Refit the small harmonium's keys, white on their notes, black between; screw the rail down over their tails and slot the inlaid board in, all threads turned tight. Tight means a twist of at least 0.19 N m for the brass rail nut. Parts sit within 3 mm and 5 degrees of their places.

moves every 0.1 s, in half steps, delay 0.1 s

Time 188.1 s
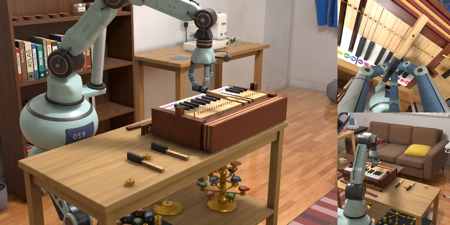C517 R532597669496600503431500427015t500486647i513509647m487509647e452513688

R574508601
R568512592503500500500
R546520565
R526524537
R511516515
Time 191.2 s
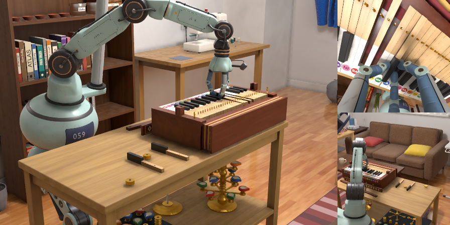C517 R550611693496600499432497427020t500482647i515510647m485510647e468527699

Rt500497499m497501499
Rt500499500i502500500
Ri501500500m499499500
R501500501m500499500
hold
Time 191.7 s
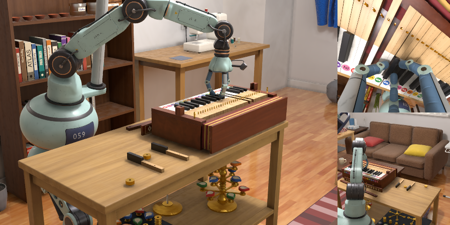C517 R550610693496600499432497427027t500479647i519511647m482511646e468527699

hold
Ri499500500
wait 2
R497480497t500499500i501500500m499501500
R491462486
R468462455
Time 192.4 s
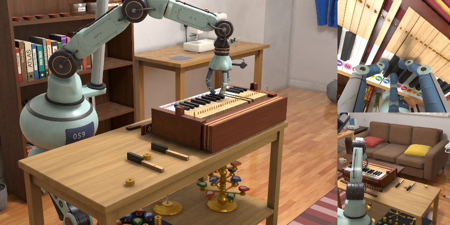C517 R549608693496600499432497427027t500478647i519511646m482511646e468527699

R443474423501498499500
R429478399
R426482397500498500500
R426484397500498500500
R425486395500498500500
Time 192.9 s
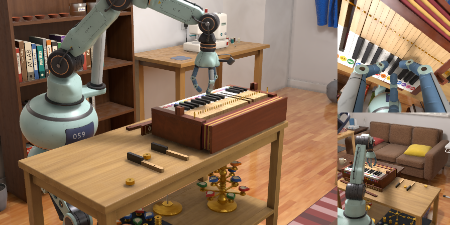C517 R531601667498600500433498426029t500478647i519511646m481511646e452513689

R424486392499498499500
R426488397
R425494395500498500500
R425502395500498500500
R426518397
